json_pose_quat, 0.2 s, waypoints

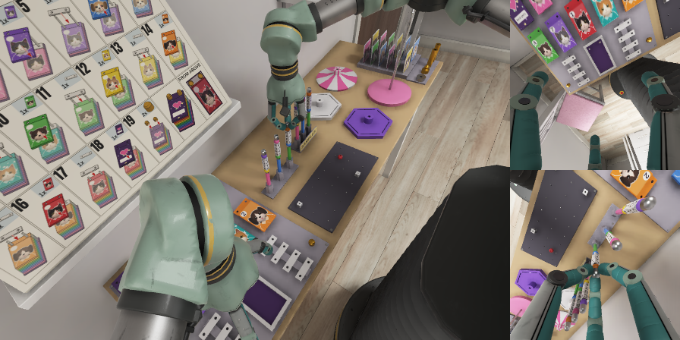R 596 -143 190, 0 0 -100, 100 4 0, 10, tips 0 -11 148, 12 7 148, -12 7 148. L 420 270 257, 0 0 -100, 0 -100 0, 142, tips 0 82 147, 71 -41 147, -71 -41 147. Camera 282 303 699, 45 -42 -79, -79 -59 -14
{"right": {"position": [0.596, -0.143, 0.190], "rotation": [0.001, 0.692, 0.722, 0.000], "gripper": 0.010, "thumb": [0.000, -0.011, 0.148], "index": [0.012, 0.007, 0.148], "middle": [-0.012, 0.007, 0.148]}, "left": {"position": [0.420, 0.270, 0.257], "rotation": [0.000, 1.000, 0.000, -0.001], "gripper": 0.142, "thumb": [0.000, 0.082, 0.147], "index": [0.071, -0.041, 0.147], "middle": [-0.071, -0.041, 0.147]}}

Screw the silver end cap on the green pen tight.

{"right": {"position": [0.596, -0.143, 0.189], "rotation": [0.001, 0.697, 0.717, -0.001], "gripper": 0.000, "thumb": [0.000, -0.007, 0.144], "index": [0.004, 0.003, 0.143], "middle": [-0.004, 0.002, 0.143]}, "left": {"position": [0.421, 0.270, 0.257]}}
